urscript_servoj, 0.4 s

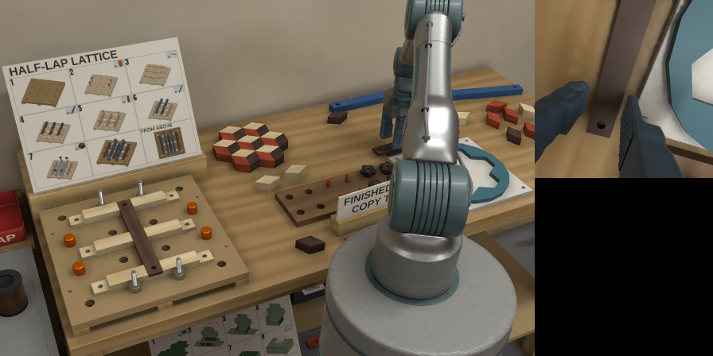R joints 33 59 78 0 43 -125, 582 -352 39, -1 0 -100, -100 -5 1, 39. Torso joints 298. Base. Camera -657 631 1077, 72 -34 -60, -41 -91 2
servoj([0.5677, 1.0317, 1.3646, -0.0044, 0.7473, -2.1840])
rq_move(144)
set_torso([0.298])
set_base([0.000, 0.000, 0.0000])

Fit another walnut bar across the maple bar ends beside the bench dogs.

servoj([0.5669, 1.0503, 1.3589, -0.0042, 0.7340, -2.1830])
